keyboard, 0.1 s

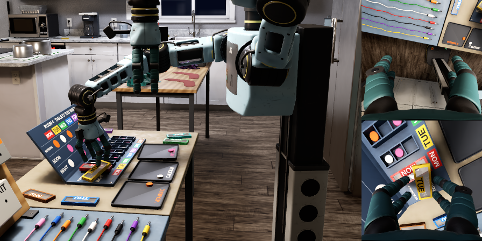R -287 496 1352, 10 99 14, 80 0 -60, 45, tips 19 -31 131, 19 31 131, -19 31 131, -19 -30 131. L -77 173 961, 0 100 0, -4 0 100, 112, tips 19 66 131, 19 -66 131, -19 -66 131, -19 66 131. Base. Camera 572, 0 26 96, 100 1 0

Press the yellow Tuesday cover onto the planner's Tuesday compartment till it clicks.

R> f1 s3 i1 q2 j1 z2
